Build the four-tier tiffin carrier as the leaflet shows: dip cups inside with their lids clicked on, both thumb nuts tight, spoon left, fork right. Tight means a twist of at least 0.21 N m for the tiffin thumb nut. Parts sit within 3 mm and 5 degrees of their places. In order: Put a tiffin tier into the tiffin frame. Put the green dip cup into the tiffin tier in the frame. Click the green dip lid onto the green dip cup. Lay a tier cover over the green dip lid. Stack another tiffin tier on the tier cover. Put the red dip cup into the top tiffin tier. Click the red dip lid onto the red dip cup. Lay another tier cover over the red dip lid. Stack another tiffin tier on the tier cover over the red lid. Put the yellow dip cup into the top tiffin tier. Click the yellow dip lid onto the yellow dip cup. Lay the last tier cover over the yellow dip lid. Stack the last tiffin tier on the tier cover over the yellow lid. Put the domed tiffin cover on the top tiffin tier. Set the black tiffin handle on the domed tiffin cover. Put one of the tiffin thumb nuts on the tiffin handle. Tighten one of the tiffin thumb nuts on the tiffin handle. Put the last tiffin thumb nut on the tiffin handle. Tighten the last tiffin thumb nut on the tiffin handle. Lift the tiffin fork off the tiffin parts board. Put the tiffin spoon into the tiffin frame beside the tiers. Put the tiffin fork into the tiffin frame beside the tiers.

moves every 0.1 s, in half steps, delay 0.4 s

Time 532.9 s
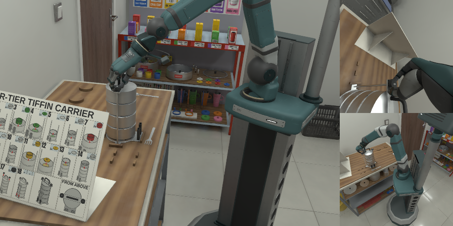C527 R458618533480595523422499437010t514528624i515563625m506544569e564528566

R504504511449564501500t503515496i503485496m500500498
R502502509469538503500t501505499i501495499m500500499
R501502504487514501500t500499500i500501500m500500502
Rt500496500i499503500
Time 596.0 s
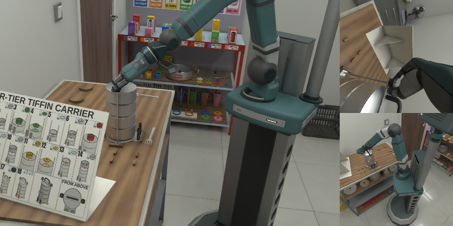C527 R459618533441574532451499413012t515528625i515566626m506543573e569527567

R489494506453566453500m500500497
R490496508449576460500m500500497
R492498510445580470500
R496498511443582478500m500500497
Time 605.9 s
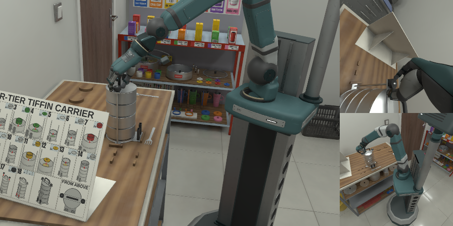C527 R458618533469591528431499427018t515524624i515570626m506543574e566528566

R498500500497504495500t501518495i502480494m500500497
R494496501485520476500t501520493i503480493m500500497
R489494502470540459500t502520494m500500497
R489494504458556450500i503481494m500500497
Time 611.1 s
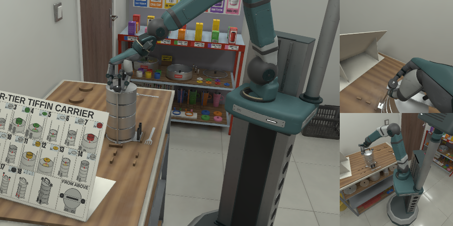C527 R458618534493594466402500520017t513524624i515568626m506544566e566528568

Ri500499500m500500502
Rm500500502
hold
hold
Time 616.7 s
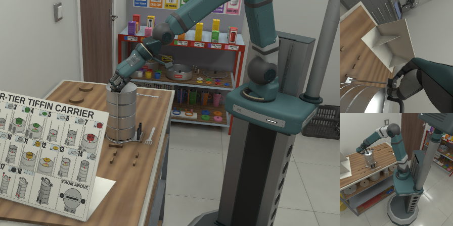C527 R458619533452582532444499417014t515526625i515567626m506543574e567527566

R496496501484520478500t501520494i503480493m500500497
R491494502470540459500m500500497
R489494504458556450500i502481494m500500497
R489494506453568453500t503520494m500500497
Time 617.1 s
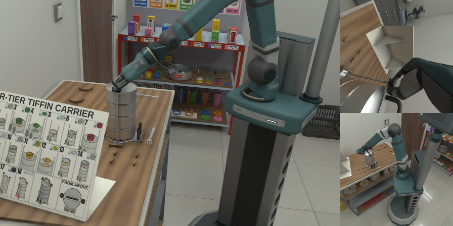C527 R458619533441574532451500413012t516528624i516565625m506543573e569527567

R490496508449576460500m500500497
R492498510445580470500
R495498513445582480500m500500497
R499500514444580486500
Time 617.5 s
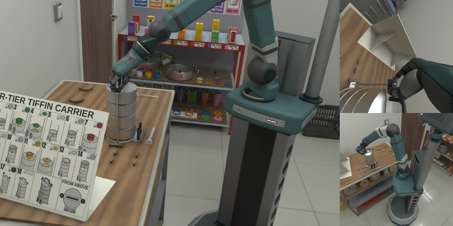C527 R458619533479595523423499437011t514528624i515564625m506544569e564528566

R501502513444574494500m500500497
R504502511449564501500t502515496i502486496
R504500509467540501500t501505499i501495499m500500501
R501500504t500499500i500501500
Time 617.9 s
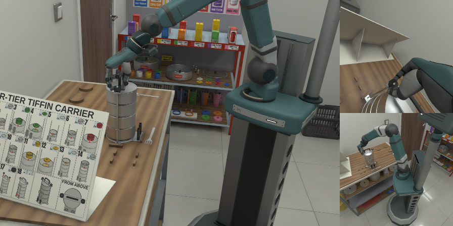C527 R458619533500600493402499482011t514528624i515564625m506544566e562529566

Rt500496500i500503500
Rt501495500i500504500
hold
Rm500500502
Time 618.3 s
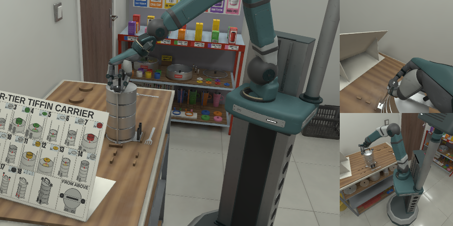C527 R458619534493594466402500520012t514527624i515566626m506544565e565528568

Rm500500505
Rm500500506
Rt501500500m500500505
Rm500499503
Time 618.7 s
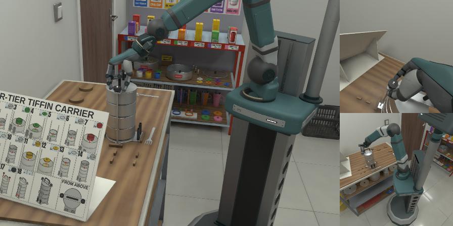C527 R458619534494594466402501520019t514523624i515570626m506544566e565528568

Rm500500502
Rm500500502
hold
hold
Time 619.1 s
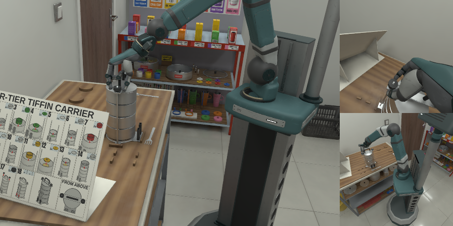C527 R458619534494594466402501520019t515523624i515570626m507543573e565528568

R499500496521474498500
R497498493543448499500
R496498489553430503500
R499498487556424508500
R504500489556420516500
R508502490556418524500
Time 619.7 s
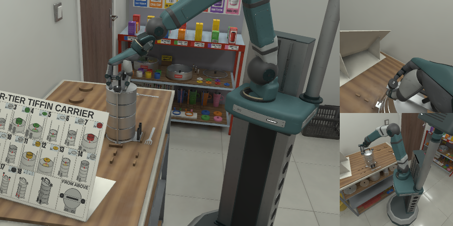C527 R458619534497597475400500508019t515523624i515570626m507543574e565528568

R510502490554422534500
R512504492550428542500t500505500i500494500
R511504494545438548500
R511506494539448549500t500505500i500493500
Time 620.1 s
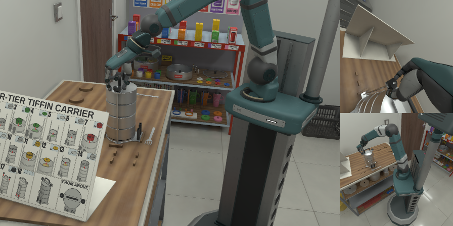C527 R458619534492599512411499455019t515523624i515570626m507543574e562529566

R509504498523470534500t500504500i501493500
R504502499509488514500t500503499i501495498
Rt501510497i502488496m500500498
R500500500497504495500t501517495i503481493m500500497
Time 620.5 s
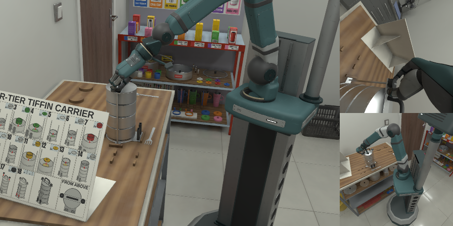C527 R458619533448579532447499415013t515527624i515566626m507543574e568527567

R496498501485520476500t501519494i503480493
R491494502470540459500m500500497
R489494504460556450500m500500497
R489494506453568453500m500500497
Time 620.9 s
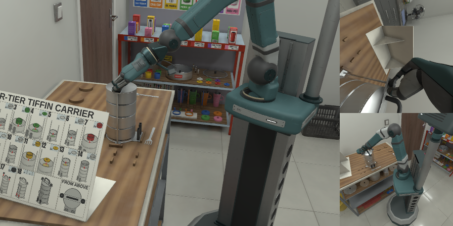C527 R458619533441574532451499413011t516528624i516564625m507543573e569527567

R490496508449576460500t504519494m500500497
R494498511445582470500
R495498513445582480500m500500497
R499500514446580486500
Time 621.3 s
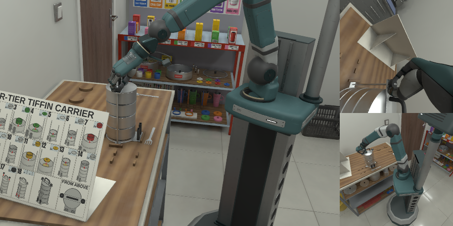C527 R458619533474593526427499431010t514528624i516563625m507543569e566528566

R501502513446574495500m500500497
R503502513449564501500t504514496i502485495
R504500509467540503500t501505499i500495499m500500501
Rt500499500i500501500
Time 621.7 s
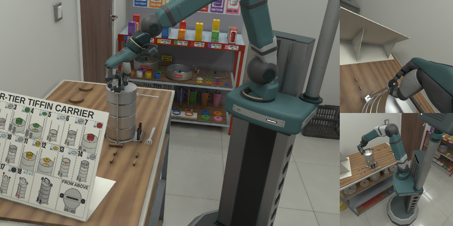C527 R458619533500600493402499482010t513528624i516563625m507543566e562529566

Rt500496500i500503500
R500500502500500500500t500495500i500504500
hold
Rt500498500i500503500
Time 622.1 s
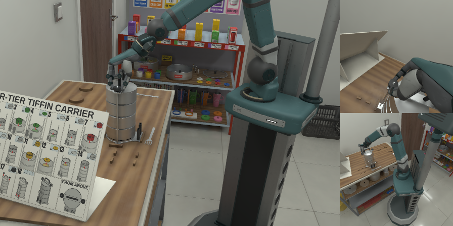C527 R458619534493594466402500520011t513528624i515565626m507543565e565528568

Rt501499500m500500504
Rt502500501m500500506
Rm499500506
Rm499500504
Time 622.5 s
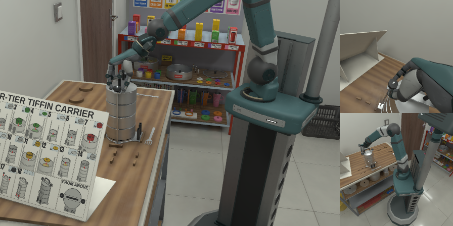C527 R458619534493594466402500520017t513524624i515569626m507543566e565528568

Rt501500500
Rm500500502
hold
hold
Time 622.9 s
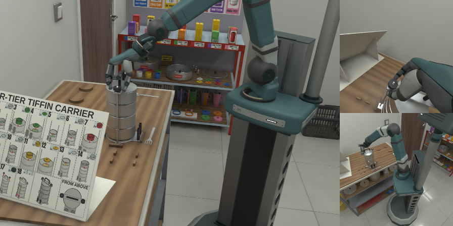C527 R458619534493594466402500520018t514523625i516570626m506543572e565528568

R499500496521474498500
R498498491544448497500
R498498489555430502500
R501498488556424508500
R504500489556420516500
R506502489556418524500
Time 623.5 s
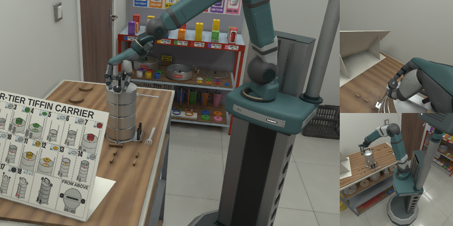C527 R458619534497597474400499508018t515523625i516570626m506543574e565528568

R508502490554422534500
R512504492550428542500t500506500i499494500
R513504495545436548500
R513506497539448549500i500494500
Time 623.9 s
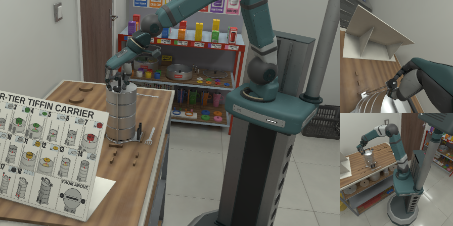C527 R458619534493599512411499455018t515523625i516570626m506543574e562529566

R509504498523470534500t500501500i500496500
R502502498509488514500t500507498i501491498m500501499
Rt501515496i503484495m500500497
R500500500497504495500t501521493i504479492
